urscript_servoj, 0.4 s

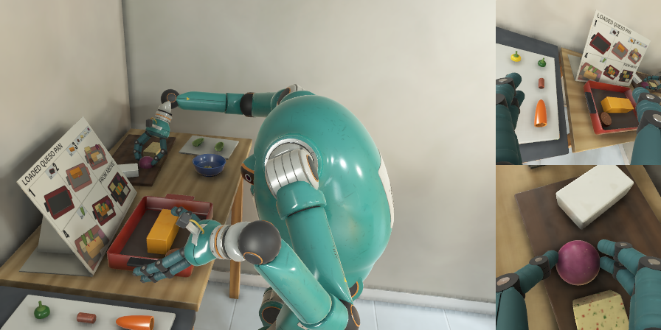R joints 55 65 -25 84 -83 71 -149, 580 -283 40, 24 56 -80, 96 -27 10, 46, tips 0 -32 146, 12 31 147, -12 32 147. L joints -10 38 85 129 -69 86 -87, 271 476 254, 86 -35 -37, -19 -89 41, 126, tips 0 75 145, 12 -74 147, -12 -74 147. Torso joints 432. Base. Camera 2 1232 824, 12 -89 -45, -99 -16 3
servoj([0.9527, 1.1262, -0.4439, 1.4602, -1.4506, 1.2381, -2.6003]) # right
rq_move(161) # right
set_thumb([0.000, -0.032, 0.146]) # right
set_index([0.012, 0.031, 0.147]) # right
set_middle([-0.012, 0.032, 0.147]) # right
servoj([-0.1664, 0.6656, 1.4766, 2.2572, -1.2096, 1.5038, -1.5252]) # left
rq_move(0) # left
set_thumb([0.000, 0.075, 0.145]) # left
set_index([0.012, -0.074, 0.147]) # left
set_middle([-0.012, -0.074, 0.147]) # left
set_torso([0.432])
set_base([0.000, 0.000, 0.0000])

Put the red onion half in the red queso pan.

servoj([0.9580, 1.1321, -0.4415, 1.4653, -1.4469, 1.2442, -2.5933]) # right
rq_move(199) # right
set_thumb([0.000, -0.024, 0.144]) # right
set_index([0.012, 0.025, 0.146]) # right
set_middle([-0.012, 0.025, 0.145]) # right
set_base([0.000, 0.000, 0.0001])
